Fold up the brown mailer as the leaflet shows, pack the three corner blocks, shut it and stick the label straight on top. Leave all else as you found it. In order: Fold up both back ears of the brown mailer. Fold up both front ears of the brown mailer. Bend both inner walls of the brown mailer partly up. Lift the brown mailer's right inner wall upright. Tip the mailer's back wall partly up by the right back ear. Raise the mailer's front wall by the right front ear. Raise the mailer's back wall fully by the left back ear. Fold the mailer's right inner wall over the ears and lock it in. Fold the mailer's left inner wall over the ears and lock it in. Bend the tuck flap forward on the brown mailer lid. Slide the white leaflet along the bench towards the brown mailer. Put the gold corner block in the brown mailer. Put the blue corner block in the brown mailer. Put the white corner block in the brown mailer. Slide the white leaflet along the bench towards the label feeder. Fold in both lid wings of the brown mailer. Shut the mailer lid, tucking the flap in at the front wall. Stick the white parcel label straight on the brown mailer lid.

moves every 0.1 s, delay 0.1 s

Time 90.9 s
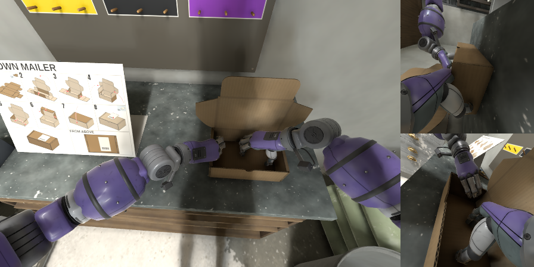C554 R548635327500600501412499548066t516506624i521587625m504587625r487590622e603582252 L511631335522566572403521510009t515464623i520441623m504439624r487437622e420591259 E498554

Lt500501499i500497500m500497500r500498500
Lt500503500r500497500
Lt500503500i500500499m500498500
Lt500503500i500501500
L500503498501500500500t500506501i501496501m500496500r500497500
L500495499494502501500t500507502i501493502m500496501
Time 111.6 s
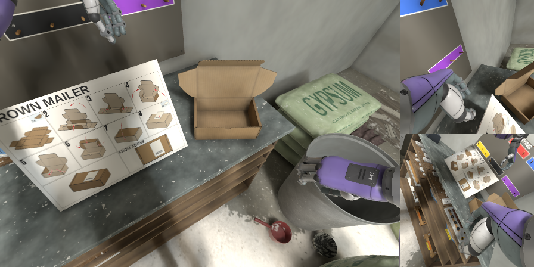C554 R569603292506597524413493549033t515523624i521571625m504571625r488571621e616558202 L450553367527596490488493401033t515477624i521429625m504429625r488428621e406542289 E498554

B494519471
B495515478
B496511485
B498506492
hold
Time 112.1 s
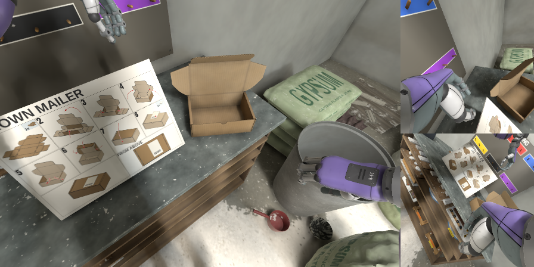C554 R569603292506597524413493549033t515523624i521571625m504571625r488571621e616558203 L450553367527596490488493401033t515477624i521429625m504429625r488428621e406542289 E498554

hold
hold
hold
hold
L480500488501498501500t500503500i500498500m500498500r500498500
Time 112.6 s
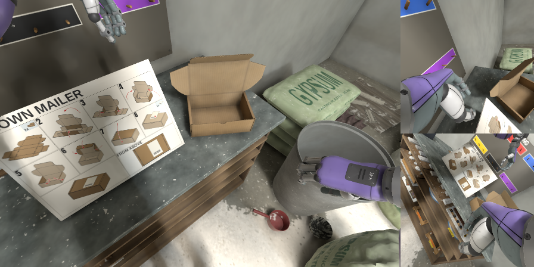C554 R569603292506597524413493549033t515523624i521571625m504571625r488571621e616558202 L450553367527596490488493401033t515477624i521429625m504429625r488428621e405542289 E498554

L461500477503496502500
L451499471504495503500t500504500i500497500m500497500r500497500
L451500471503496503500
L452500472503496503500t501504500i500497500m500496500r500496500
L452500472503496503500t501502500m500498500r500498500
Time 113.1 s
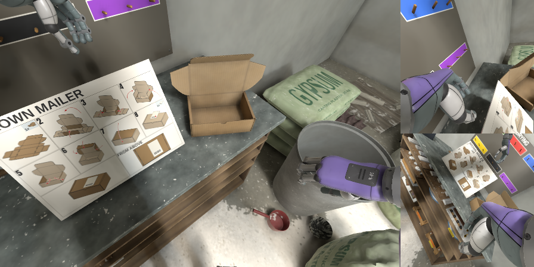C554 R569603292506597524413493549033t515523624i521571625m504571625r488571621e616558202 L430553355523597497495498400040t514481624i521425626m504425626r487425622e393543275 E498554

L450500470503495503500t500504500i500496500m500496500r500496500
L450500471503495503500t500502500i500498500m500498500r500498500
L452501473502495502500t500504500i500496500m500496500r500496500
L451504475502496502500t500502500i500498500m500498500r500498500
L450509478501496502500t500504500i500496500m500496500r500496500
